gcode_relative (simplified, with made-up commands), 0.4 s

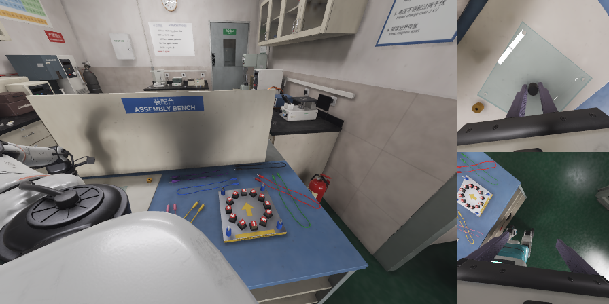R 335 -164 525, 0 0 -100, 0 -100 0, 128. L -107 778 31, 0 0 -100, 38 -93 0, 29. Base. Head 54 32. Camera 123 72 575, 50 68 -53, 81 -59 0

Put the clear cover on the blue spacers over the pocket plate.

T2 G91 G1 X0.3 Y-0.2 Z7.8 A0.0 B0.0 C0.0 S0.1
